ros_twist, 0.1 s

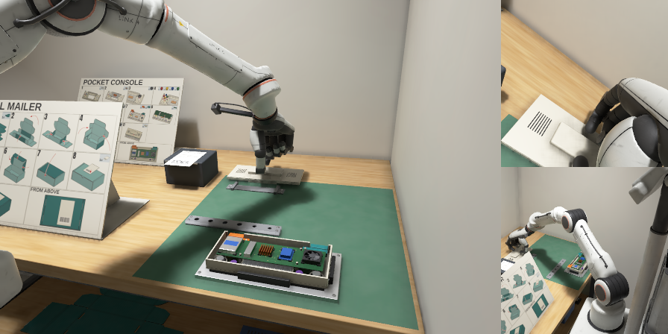R 746 -402 827, 2 0 -100, 100 -6 2, 22, tips 24 36 154, 24 97 157, 9 62 106, -14 57 93, -31 56 85. Base. Camera -175 -573 1199, 91 21 -36, 21 -98 -4

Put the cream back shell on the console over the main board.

twist: {linear: {x: -0.002, y: -0.001, z: -0.020}, angular: {x: 0.00, y: 0.00, z: 0.00}}
gripper: {position: 0.022}
thumb: {thumb_x: 0.000, thumb_y: 0.000, thumb_z: 0.000}
index: {index_x: 0.000, index_y: 0.000, index_z: 0.000}
middle: {middle_x: 0.000, middle_y: 0.000, middle_z: 0.000}
ring: {ring_x: 0.000, ring_y: 0.000, ring_z: 0.000}
little: {little_x: 0.000, little_y: 0.000, little_z: 0.000}
cmd_vel: {linear: {x: 0.000, y: 0.000}, angular: {z: 0.00}}
